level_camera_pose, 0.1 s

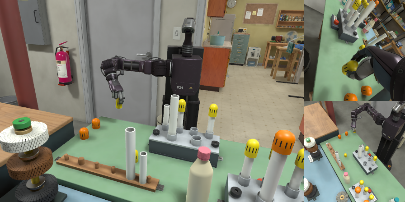R -165 411 1012, -1 100 0, 55 0 -84, 29, tips 13 17 104, 20 59 105, 6 59 105, -8 34 50, -18 33 45. Base. Camera 1451, 1 37 93, 100 -3 0
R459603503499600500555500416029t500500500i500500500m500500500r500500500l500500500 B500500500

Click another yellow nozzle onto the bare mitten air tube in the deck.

R470595496500600500555500416014t501516496i499491498m500491497r500500499l500500499
